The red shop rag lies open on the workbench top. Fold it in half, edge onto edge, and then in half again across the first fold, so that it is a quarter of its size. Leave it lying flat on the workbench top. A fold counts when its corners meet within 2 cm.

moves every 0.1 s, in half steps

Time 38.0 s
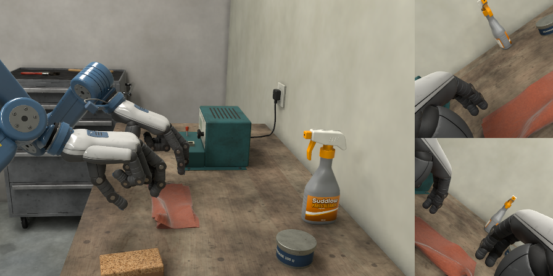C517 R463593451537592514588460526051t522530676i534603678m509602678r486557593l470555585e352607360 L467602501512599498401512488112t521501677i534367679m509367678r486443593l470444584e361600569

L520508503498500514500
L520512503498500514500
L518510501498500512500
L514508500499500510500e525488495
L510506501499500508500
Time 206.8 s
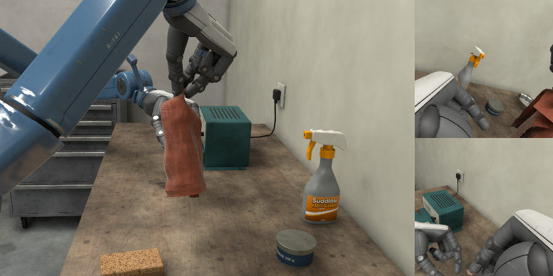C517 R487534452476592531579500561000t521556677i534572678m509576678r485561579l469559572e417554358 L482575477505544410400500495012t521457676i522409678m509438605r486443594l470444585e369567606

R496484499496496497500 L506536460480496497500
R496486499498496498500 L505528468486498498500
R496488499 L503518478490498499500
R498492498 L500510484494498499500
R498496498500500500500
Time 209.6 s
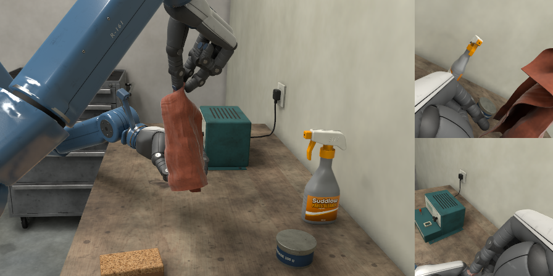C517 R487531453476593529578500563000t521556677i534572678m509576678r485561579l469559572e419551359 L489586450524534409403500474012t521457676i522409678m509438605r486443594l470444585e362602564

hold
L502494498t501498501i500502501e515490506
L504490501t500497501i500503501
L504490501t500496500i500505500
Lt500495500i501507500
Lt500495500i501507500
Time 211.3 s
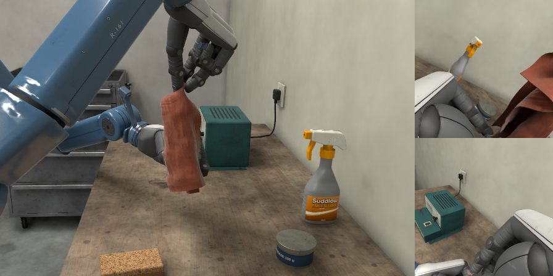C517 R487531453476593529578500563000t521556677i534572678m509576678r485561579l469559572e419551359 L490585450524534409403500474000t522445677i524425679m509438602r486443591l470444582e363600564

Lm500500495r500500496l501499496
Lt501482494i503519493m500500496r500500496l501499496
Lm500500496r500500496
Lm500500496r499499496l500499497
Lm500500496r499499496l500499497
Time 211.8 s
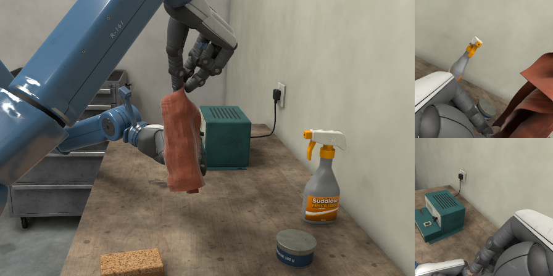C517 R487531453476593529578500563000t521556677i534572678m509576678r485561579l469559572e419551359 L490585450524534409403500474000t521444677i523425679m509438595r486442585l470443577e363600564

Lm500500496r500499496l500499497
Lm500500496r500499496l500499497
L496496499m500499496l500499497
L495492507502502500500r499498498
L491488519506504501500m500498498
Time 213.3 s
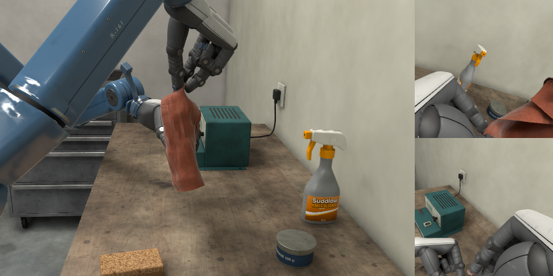C517 R487531453476593530578500563000t521556677i534572678m509576678r485561579l469559572e419551359 L485578467516547413402500481000t521444677i523425679m509436589r486439580l469441572e368587585

hold
hold
hold
hold
hold
hold
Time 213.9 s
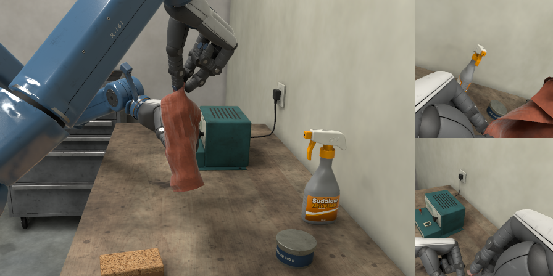C517 R487531453476593529578500563000t521556677i534572678m509576678r485561579l469559572e419551359 L485578467516547413402500481000t521444677i523425679m509436589r486439580l469441572e367587585

L495490505504500501500
L492480515510500501500
R496502497502500502500 L490464531518502503500e529456536
R497506495504502503500 L486452542526502504500e542436548
R499512496504504503500 L485434550534504505500e556420548
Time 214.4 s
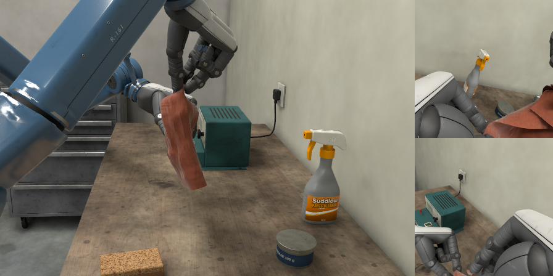C517 R487532453475592531579500562000t521556677i534572678m509576678r485561579l469559572e418552359 L483571475515559421402500481000t521444677i523425679m509436589r486439580l469441572e371580592

R499516496506504503500 L485426546539506508500e567412540
R497522495509504507500 L487418536541506508500e579408524
R497528493513508510500 L488418527542506506500
R499540494516512512500 L489416519544508506500
R499550494520512513500 L492410515544508506500
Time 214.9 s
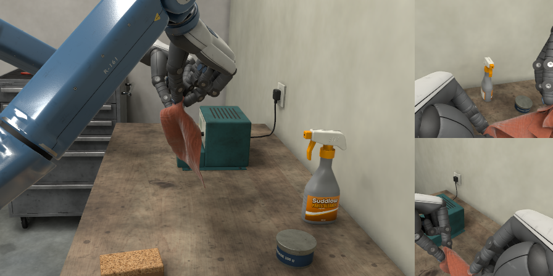C517 R487540453471586542583500556000t521556677i534572678m509576678r485561579l469559572e414560358 L480553485509583445401501486000t521444677i523425679m509436589r486439580l469441572e389558598

R496562497526514516500 L493410509542508506500
R496566497528516516500 L493416503540506506500
R495564503530518516500 L495428495536506505500
R497560510532518517500 L497440490534504505500
R495556518532516515500 L498454486528502504500
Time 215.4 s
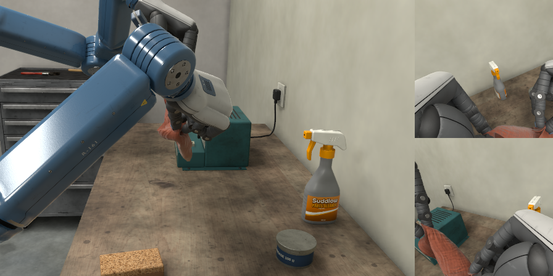C517 R486554455467569565589500545000t521556677i534572678m509576678r485561579l469559572e399578359 L480537487504596471401501490000t521444677i523425679m509436589r486439580l469441572e409538590

R495550521529514512500 L498462484522500503500
R493540523523512509500 L498472486518500503500e534452473
R493530521519510509500 L498478486514500502500e527450482
R494520513513506506500 L500486488510500501500e517460492
R497512508508504503500 L499492490506500501500e511472495
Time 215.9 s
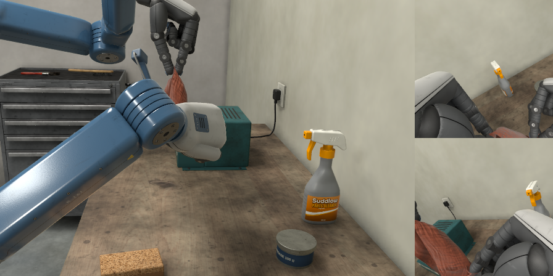C517 R486563461468551580593500537000t521556677i534572678m509576678r485561579l469559572e388591365 L480531485502599485401500489000t521444677i523425679m509436589r486439580l469441572e417525584

R500504502 Le504484499
hold
hold
R496500497 L496498497
hold
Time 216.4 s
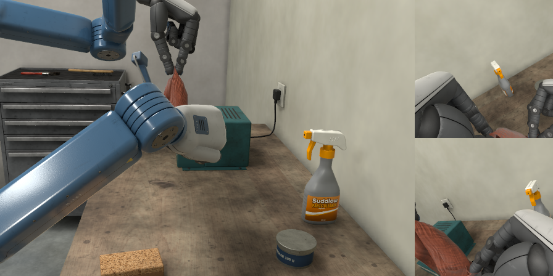C517 R486563462469550581593500536000t521556677i534572678m509576678r485561579l469559572e387591366 L480531485501599486401500489000t521444677i523425679m509436589r486439580l469441572e417523584

hold
hold
hold
hold
hold
Ri498491497
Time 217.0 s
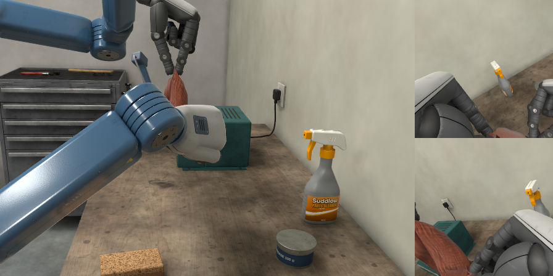C517 R486563462469550581593500536000t521556677i534572678m509576678r485561579l469559572e387591366 L480531485501599486401500489000t521444677i523425679m509436589r486439580l469441572e417523584

Rt502514495i499495498m499495497r500500502l501499502
Rt501500498i500507500m500505499r501496504l501499504
Rt500487499i500515499m500515499r500498507l502496508
Rt500483500i500519500m500517500r500498511l501498506
Rt500484501i500516500r500499509l500499504
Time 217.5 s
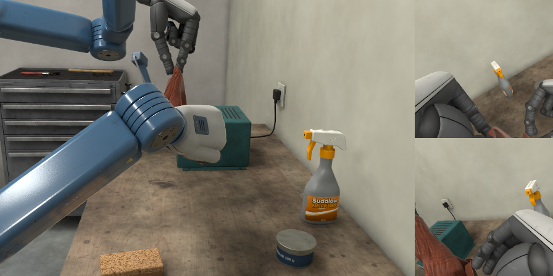C517 R486564462469550581593500536020t521546676i534586678m509589677r486558587l470556579e387591366 L480531485501599486401500489000t521444677i523425679m509436589r486439580l469441572e417523584

Rt500493500i500508500r500499506l500500502
Rm500501500l500500502
Rl500500502
Rl500500503
hold
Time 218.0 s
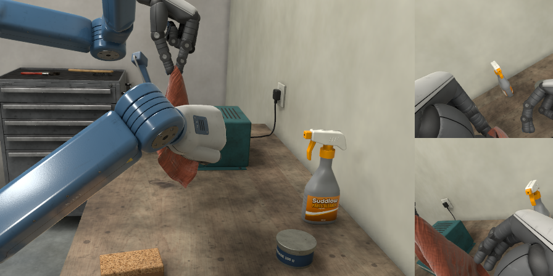C517 R486563462469551581593500536033t521539676i534594678m509594678r486557593l469556583e387591366 L480531485501599486401500489000t521444677i523425679m509436589r486439580l469441572e417523584

Rl501500502
Rt500501500l501499501
R499500490502502500500
R501502480504502501500
R504506458510506503500
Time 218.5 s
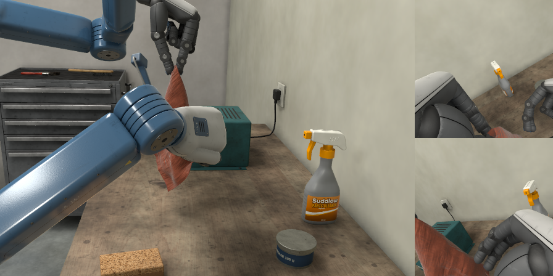C517 R486564460470550581594500535032t521540676i534594678m509594678r486557594l470555585e386592365 L480531485501599486401500489000t521444677i523425679m509436589r486439580l469441572e417523584

R507510436513508506500
R508512430515510506500
R507512438514510504500e476514497
R504508456510506503500
R502504472506504501500
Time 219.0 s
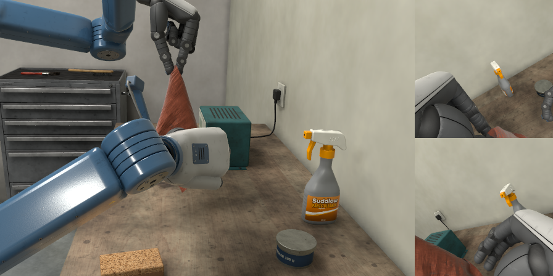C517 R489566446474539588596500528032t521540676i534594678m509594678r486557594l470555585e378596362 L480531484501599486401500489000t521444677i523425679m509436589r486439580l469441572e417523584

R502500486504502501500
R499500494
hold
hold
hold
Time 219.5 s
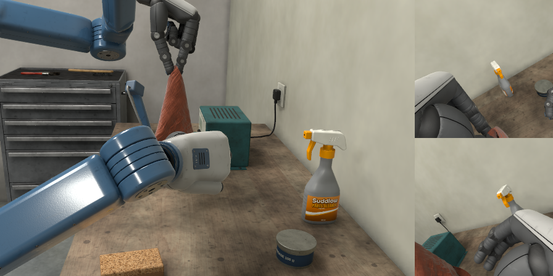C517 R489566445475537589596500527032t521540676i534594678m509594678r486557594l470555585e377596362 L480531485501599486401500489000t521444677i523425679m509436589r486439580l469441572e417523584

hold
hold
hold
hold
hold
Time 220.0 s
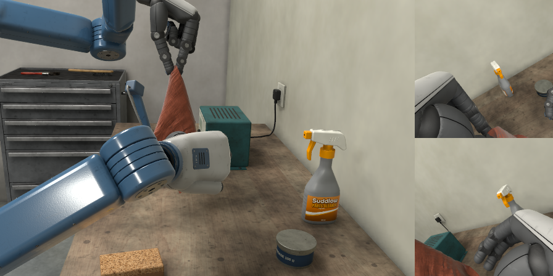C517 R489566445475537589596500527032t521540676i534594678m509594678r486557594l470555585e377596362 L480531485501599486401500489000t521444677i523425679m509436589r486439580l469441572e417523584

hold
hold
hold
hold
hold
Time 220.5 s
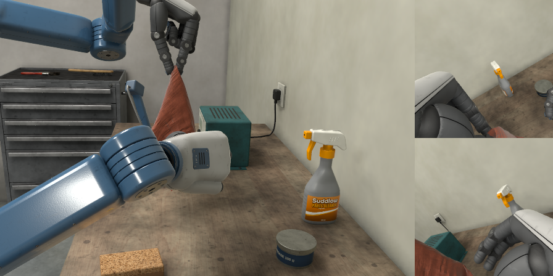C517 R489566445475537589596500527032t521540676i534594678m509594678r486557594l470555585e377596362 L480531485501599486401500489000t521444677i523425679m509436589r486439580l469441572e417523584

hold
hold
hold
hold
hold
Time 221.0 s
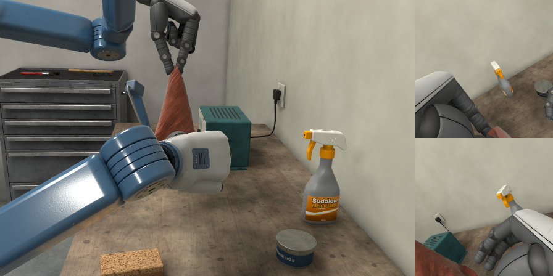C517 R489566445475537589596500527032t521540676i534594678m509594678r486557594l470555585e377596362 L480531485501599486401500489000t521444677i523425679m509436589r486439580l469441572e417523584

hold
hold
hold
hold
hold
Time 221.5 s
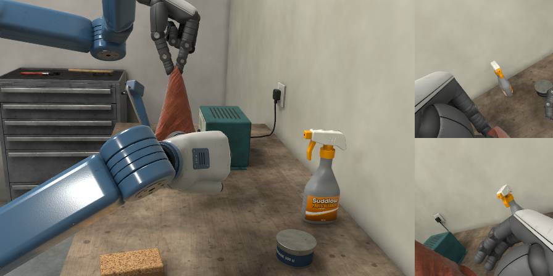C517 R489566445475537589596500527032t521540676i534594678m509594678r486557594l470555585e377596362 L480531485501599486401500489000t521444677i523425679m509436589r486439580l469441572e417523584

hold
hold
hold
hold
hold
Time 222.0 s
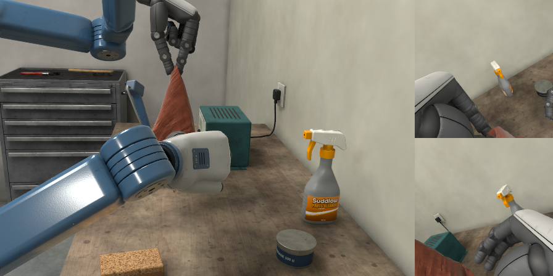C517 R489566445475537589596500527032t521540676i534594678m509594678r486557594l470555585e377596362 L480531485501599486401500489000t521444677i523425679m509436589r486439580l469441572e417523584

hold
hold
hold
hold
hold
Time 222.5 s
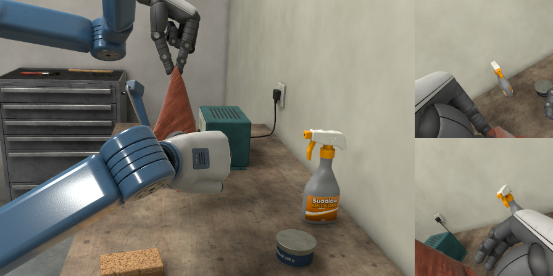C517 R489566445475537589596500527032t521540676i534594678m509594678r486557594l470555585e377596362 L480531485501599486401500489000t521444677i523425679m509436589r486439580l469441572e417523584

hold
hold
hold
hold
hold
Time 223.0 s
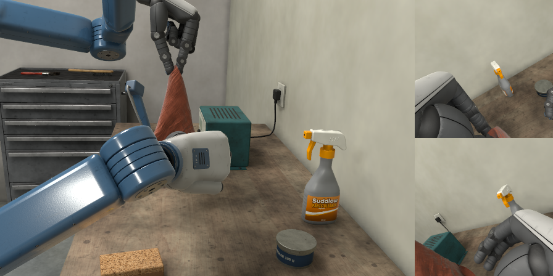C517 R489566445475537589596500527032t521540676i534594678m509594678r486557594l470555585e377596362 L480531485501599486401500489000t521444677i523425679m509436589r486439580l469441572e417523584

hold
hold
hold
hold
hold
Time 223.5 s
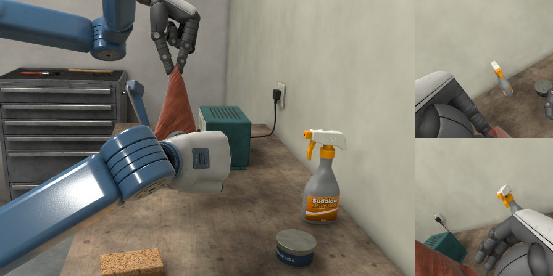C517 R489566445475537589596500527032t521540676i534594678m509594678r486557594l470555585e377596362 L480531485501599486401500489000t521444677i523425679m509436589r486439580l469441572e417523584

hold
hold
hold
hold
hold
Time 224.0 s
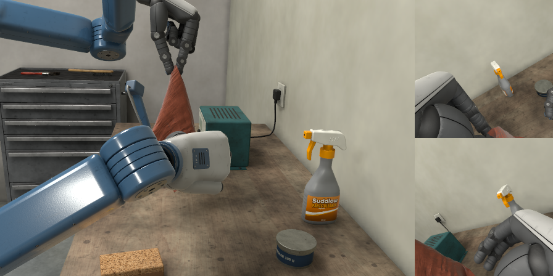C517 R489566445475537589596500527032t521540676i534594678m509594678r486557594l470555585e377596362 L480531485501599486401500489000t521444677i523425679m509436589r486439580l469441572e417523584

hold
hold
hold
hold
hold
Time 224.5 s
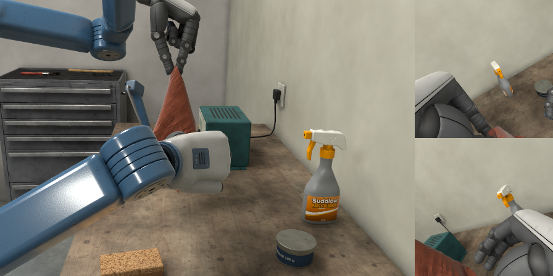C517 R489566445475537589596500527032t521540676i534594678m509594678r486557594l470555585e377596362 L480531485501599486401500489000t521444677i523425679m509436589r486439580l469441572e417523584

hold
hold
hold
hold
hold
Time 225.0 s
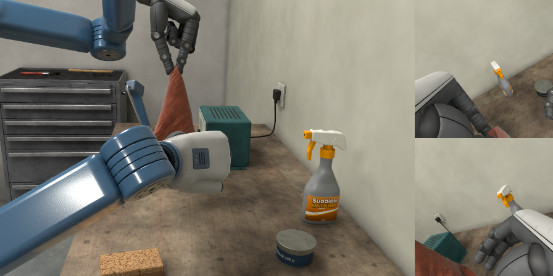C517 R489566445475537589596500527032t521540676i534594678m509594678r486557594l470555585e377596362 L480531485501599486401500489000t521444677i523425679m509436589r486439580l469441572e417523584

hold
hold
L497498495508500499500e507484495
L497498493516500500500e514466490
L497496492526500502500e523440479
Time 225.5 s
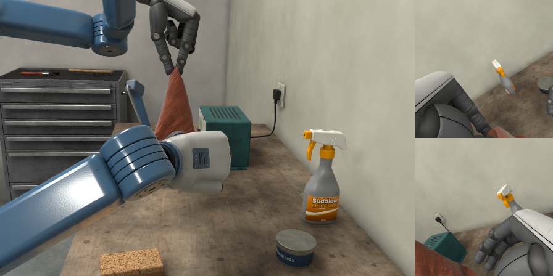C517 R489566445475537589596500527032t521540676i534594678m509594678r486557594l470555585e377596362 L480531485501600493401501489000t521444677i523425679m509436589r486439580l469441572e419519583

L497496490534500505500e528424472
L497496490538500503500e530414462
Re507496505 L497498490538500503500e526414459
L495498491538500503500e523418455
L497498492536500503500e522424449
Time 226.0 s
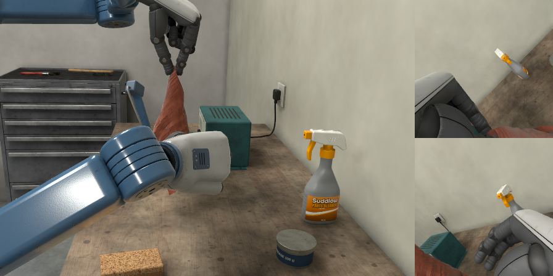C517 R489567445475537589596500527032t521540676i534594678m509594678r486557594l470555585e377596362 L480531485498596526401500490000t521444677i523425679m509436589r486439580l469441572e425498574

L497498492536500503500e518422448
L497500490538500503500e516424442
L497502492538500503500e513426437
L497502490536500503500e511436435
L497500492532500503500e507438438
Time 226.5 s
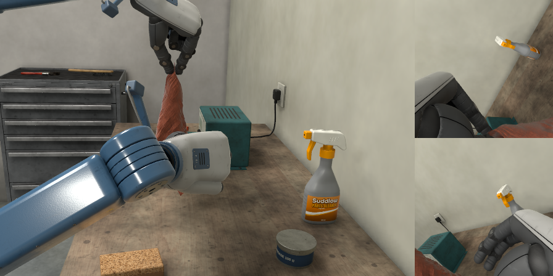C517 R489566445475537589596500527032t521540676i534594678m509594678r486557594l470555585e377596362 L480531485494583556401500489000t521444677i523425679m509436589r486439580l469441572e429478559

L497502493528500502500e505446440
L497500495520500501500e500456458
L496498497512500502500
L496496499506500501500
hold
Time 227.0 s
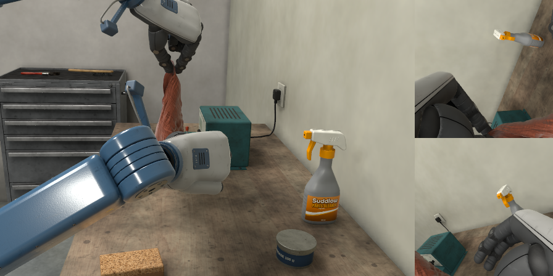C517 R489566445475537589596500527032t521540676i534594678m509594678r486557594l470555585e377596362 L480531485493574567401500489000t521444677i523425679m509436589r486439580l469441572e429468550

hold
hold
hold
hold
hold
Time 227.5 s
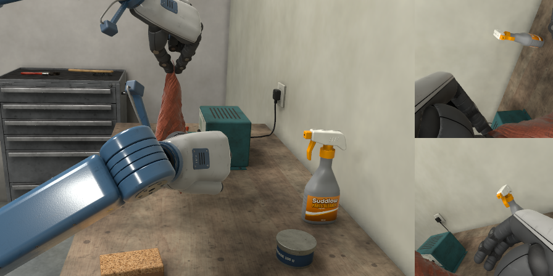C517 R489566444475537589596500527032t521540676i534594678m509594678r486557594l470555585e377596362 L480531485493574567401500489000t521444677i523425679m509436589r486439580l469441572e429468550

hold
hold
hold
hold
hold
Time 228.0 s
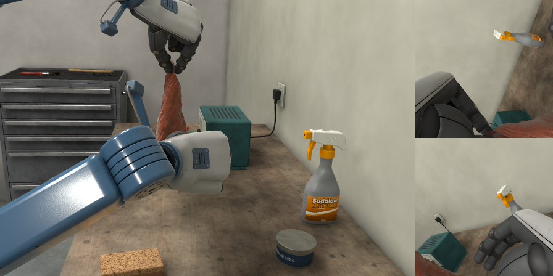C517 R489566444475537589596500527032t521540676i534594678m509594678r486557594l470555585e377596362 L480531485493574567401500489000t521444677i523425679m509436589r486439580l469441572e429468550

hold
hold
hold
hold
hold
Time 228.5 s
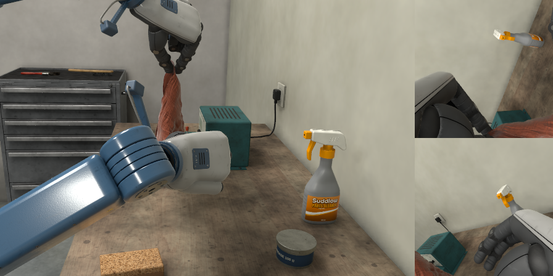C517 R489566445475537589596500527032t521540676i534594678m509594678r486557594l470555585e377596362 L480531485493574567401500489000t521444677i523425679m509436589r486439580l469441572e429468550

hold
hold
hold
hold
hold
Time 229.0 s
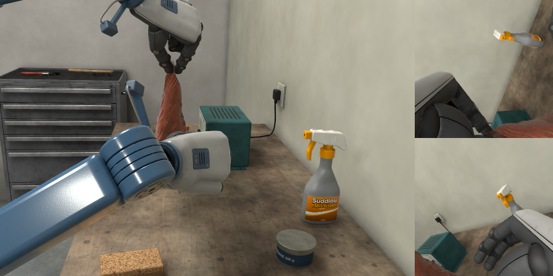C517 R489566445475537589596500527032t521540676i534594678m509594678r486557594l470555585e377596362 L480531485493574567401500489000t521444677i523425679m509436589r486439580l469441572e429468550

hold
hold
hold
hold
hold
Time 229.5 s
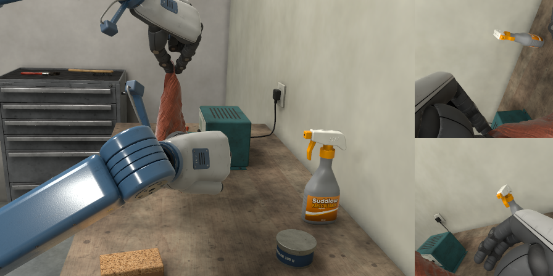C517 R489566445475537589596500527032t521540676i534594678m509594678r486557594l470555585e377596362 L480531485493574567401500489000t521444677i523425679m509436589r486439580l469441572e429468550

hold
hold
hold
hold
hold
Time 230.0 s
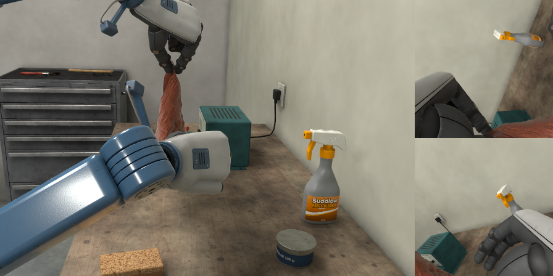C517 R489566445475537589596500527032t521540676i534594678m509594678r486557594l470555585e377596362 L480531485493574567401500489000t521444677i523425679m509436589r486439580l469441572e429468550

hold
hold
hold
hold
hold
